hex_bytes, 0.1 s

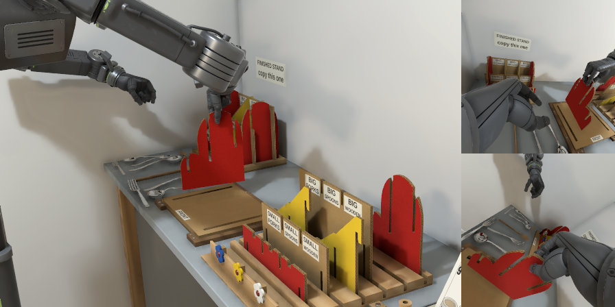R -62 404 1552, -2 100 9, -29 -10 95, 0, tips 13 31 104, 20 44 106, 4 44 105, -8 35 47, -18 35 43. L -267 390 1742, 34 60 -73, -89 -5 -45, 14, tips 13 -21 105, 13 -57 106, 5 -37 62, -8 -34 55, -18 -33 50. Base. Camera 612, -2 31 95, 100 6 0

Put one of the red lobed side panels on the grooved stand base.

83486985F80080679EFFF8008008008008008008008008008008008008008008007FC8007FD800800800D2B800800800800800800800800800800800800800800800800800800
